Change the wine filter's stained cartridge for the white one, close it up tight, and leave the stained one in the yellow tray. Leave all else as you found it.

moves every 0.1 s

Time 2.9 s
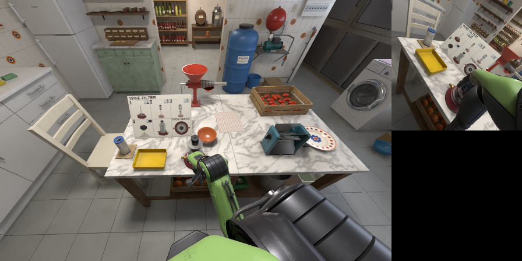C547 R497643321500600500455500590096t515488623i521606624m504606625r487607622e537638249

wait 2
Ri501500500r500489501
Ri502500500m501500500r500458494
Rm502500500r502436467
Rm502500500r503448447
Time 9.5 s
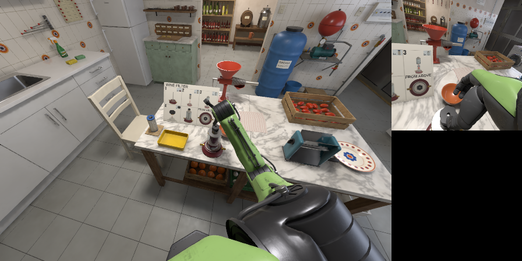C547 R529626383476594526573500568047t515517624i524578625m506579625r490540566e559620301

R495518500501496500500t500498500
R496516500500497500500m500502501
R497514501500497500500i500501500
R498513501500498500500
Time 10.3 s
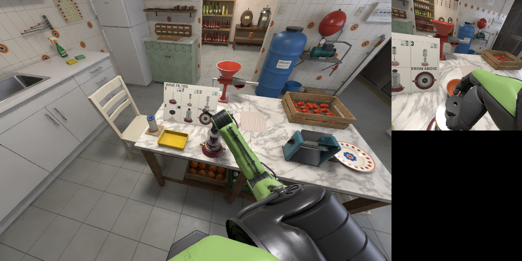C547 R527636383474593524568500573049t515515624i524579625m506579626r490540567e559623296

Rt500504500i500496500m500495500
R500500500t500511500i500489500m500489500
Rt500507499i500497500m500497499r500500499
Rt500501500i500498500m500497500
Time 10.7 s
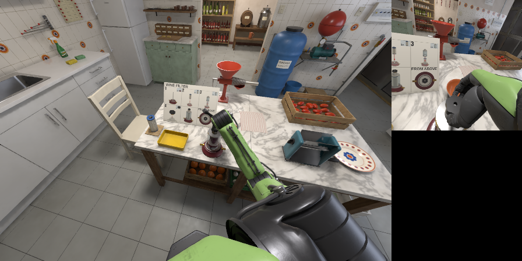C547 R527637383474593524568500573038t515520624i524573625m506573625r490540566e559623296

Rt500505499i500497499m500496498
Rt501515498i499491499m500490498r500500498
Rt502524494i499487498m500487496r500500497
Rt502525493i498488497m500487496
Rt502526493i498487497m500486496r500500497
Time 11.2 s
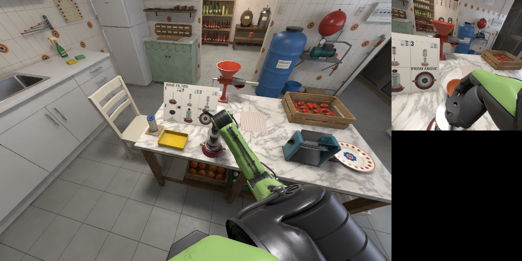C547 R527637383474593524568500573034t515522624i524571625m506571625r490540563e559623296

Rr500500497
hold
Rt502526492r500500497
hold
R499500500499499499500r500501497
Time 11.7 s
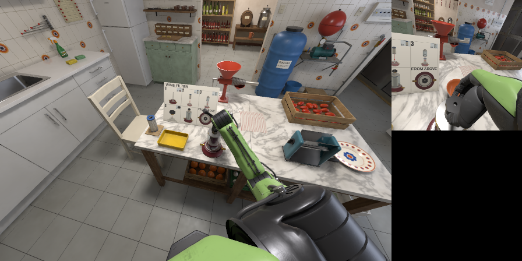C547 R527637383474593524568500573034t515522624i524571625m506571625r490540559e559623296

R498499501495495495500
R498499502491488489500
R496499503488478482500r500501499
R495499503487468477500
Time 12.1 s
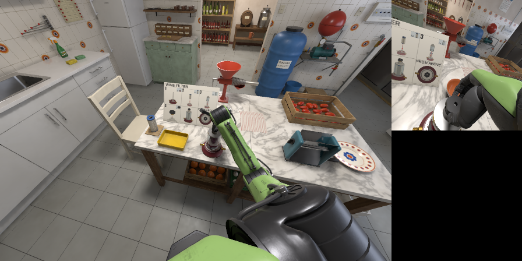C547 R527637384486599510554499584034t515522624i524571625m506571626r490542557e555622300

R495499502489461474500t502525493r500501499
R494500501493456473500
R495500499497454472500t501523494i499488498m500487495r500501499
R495501497502454471500i499489498
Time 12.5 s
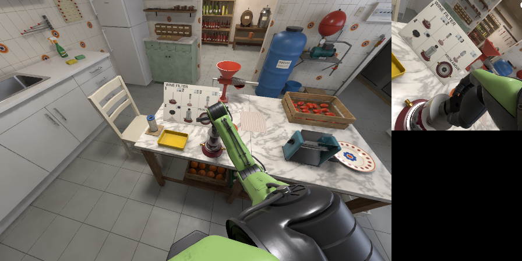C547 R526636384523597502495499600034t516522624i524571625m506571626r490543556e550622302

R496502496507454471500t501522494
R497503494512456471500t501521494i499490498m500488495
R499504493518459472500t501521495
R500505493520463475500t500516497i499493499m500491497
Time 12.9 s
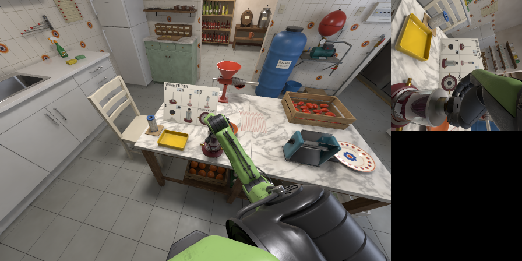C547 R526637383548577542436499577034t516522624i524570625m506571626r490543556e557627290

R500503496514477484500t500506499i499498500m500497499
R501502499t500499500i500501500m500501500
Rt500498500i500502500m500502500
Rt499497500i500503500m500503500
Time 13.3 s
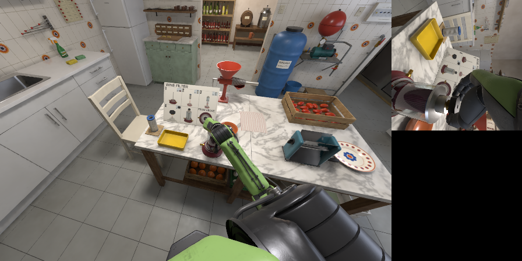C547 R526637383547564560421500562038t516519625i524572625m506573627r490543556e562628284

R501501500500500500500t499496500i500504500m500504500
Ri500504500m500504499r500498504
Rt499499500i500502500m500502499r500499505
R499499501498503502500t500499500i500501500m500501499r500499505
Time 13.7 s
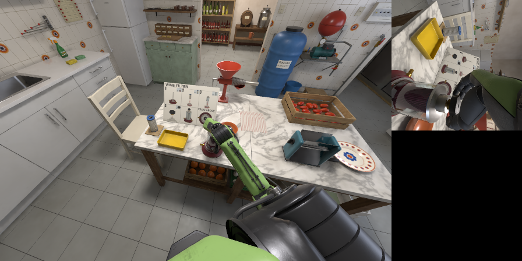C547 R526637383547564560421500562046t515516625i524576626m506577626r490542559e562628284

R499498503490515510500r500499506
R500497506482529520500t500500499r500499505
R501495507481539527500t500501500r500499504
R502496506484545530500
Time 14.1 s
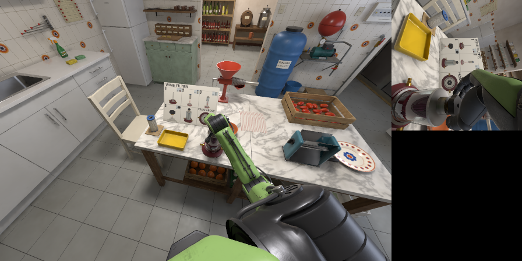C547 R526637383545585528449498586046t515516624i524577626m506577625r490541565e554625295

R504496504489548530500
R506497503495549530500r500500501
R506498501502549530500
R506499499508548530500t500504500i500495500m500495500
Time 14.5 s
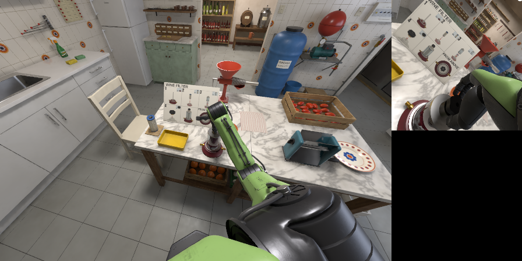C547 R526637384509600499519499598045t515517625i524577626m506577625r490540566e551621303

R506500497514545531500t500505500
R506501496518540531500t500505500i500494500m500495500
R504501496513524520500t500504500m500498500
R502500498505509508500t500504499i499497499m500497499
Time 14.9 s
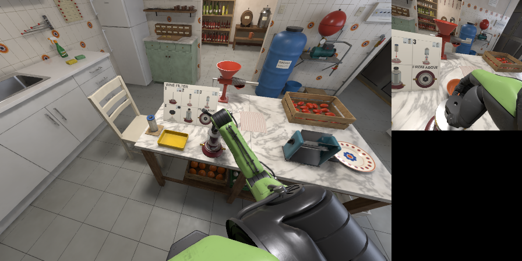C547 R527637383475594523567500574037t515521625i525572626m506574626r490540566e558623296

Rt501514497i498492498m500492497r500500497
Rt502523494i498488497m499488496
R500499500499497498500t502524493m499488496r500500497
R498498502492485487500t502522494r500500497
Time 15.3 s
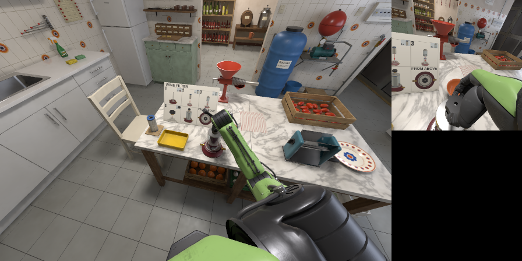C547 R527637383475594523567500574034t515522624i524571625m506572625r490541563e559623296

R496497504484471476500t502521495m500490497r500500497
R495498504484460470500t500519495i499490498
R494499502488453469500r500500497
R495499499495451469500t500518495i499491498m500491497
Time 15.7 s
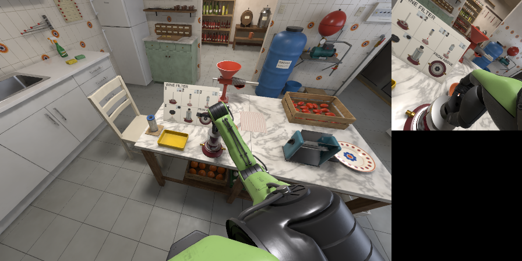C547 R526636384509600499520499598034t516522624i524570625m506572625r490541560e551621302

R495500497500450469500r500501497
R496502495506451469500
R497503494512452469500t498518496i499492499m500492498r500501498
R499504493519455470500t498518496r500501499
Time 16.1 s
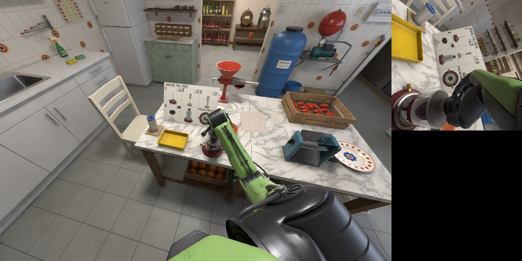C547 R526636383545585527450499587034t517522624i524570625m506571625r490542557e554625295

R500505493521461473500t498513497i499494499m500494498
R500504496515475483500t499504499i499498499m500498499
R501502499505492494500t500499500i500499500m500499499r500499501
R501499504492513509500t500498500i500501500m500501499
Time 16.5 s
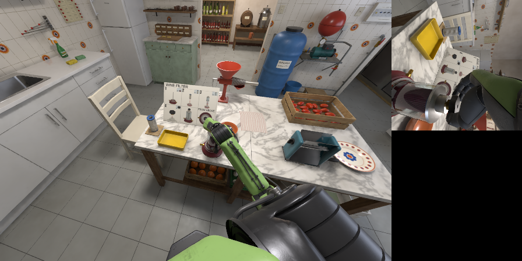C547 R526636383548564560422500562036t517521624i524572625m506573626r490542557e562628284

R500498507482531520500t500497500i500502500m500502499
R502497507479541528500t500496500i500503500m500503500
R503496506483546530500i500503500m500503500
R504496504490548531500t500498500m500503500
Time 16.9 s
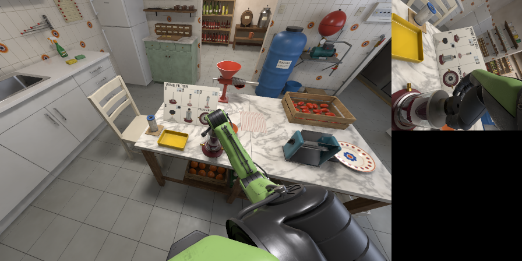C547 R526637383539591515465499594043t517517624i524575625m506576625r490541557e552624298

R505497503496549530500t499499500r500499504
R506498501502549530500i500501500r500499506
R506499499507548530500t498505500i499496500m500496500r500499508
R506501497514545531500i499495500m500495500
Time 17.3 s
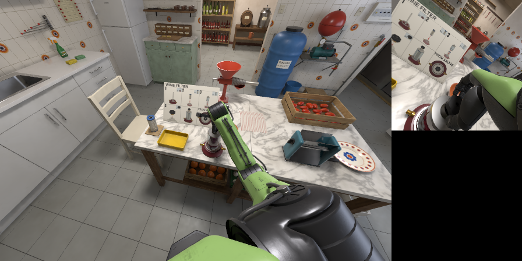C547 R526636384498600502536499593044t516517624i524576625m506577625r490540563e552621302

R507501495518540531500t499505500m500495500
R505500496513524520500t500504500i500501500m500495500
R501499499503506505500i500498500m500499500
R497499503492487488500t501510498i500494499m500496498r500501498
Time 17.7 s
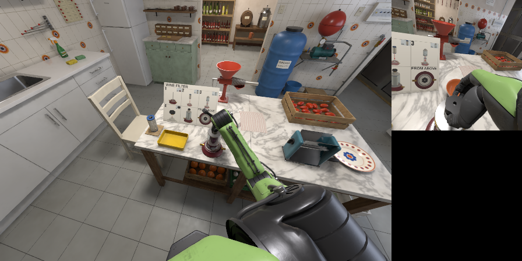C547 R527636383475594523567500574038t515520625i524573625m506572626r490540566e558623297

R495499505484472476500t502517496i499491498m500494497r500500497
R494499504485460471500m500493497
R494499502489453470500t501518496i499491498m500492498r500500497
R494500500495451469500r500500497
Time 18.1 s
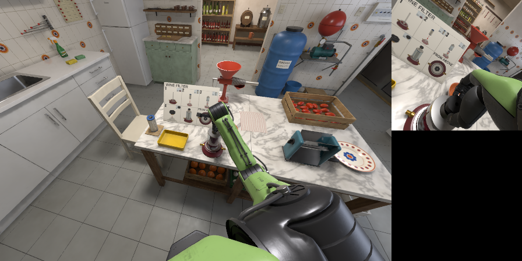C547 R527636384509600499520499598035t515522624i523572625m506572625r490540563e551621302

R494501498500450469500
R495502496506451469500i499492499m500493498r500500497
R496503494512453469500t501515497i499493499m500494498
R498504493518455470500t500513497i499494499m500495498r500501497
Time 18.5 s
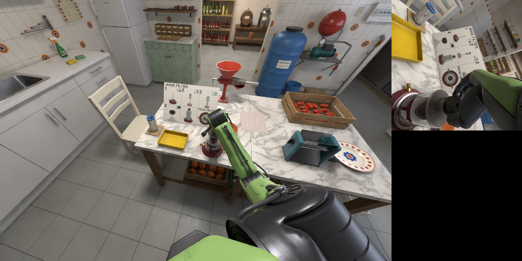C547 R526636383545585527450499587035t516521624i524572625m506571625r490540559e554625295

R499505493521461473500t500511498i500495499m500496498
R499504495515475483500t500504500i500498500m500498500r500500501
R500502498505492495500t500499500i500501500m500501500
R500499503491513509500t500497500i500502500m500501500
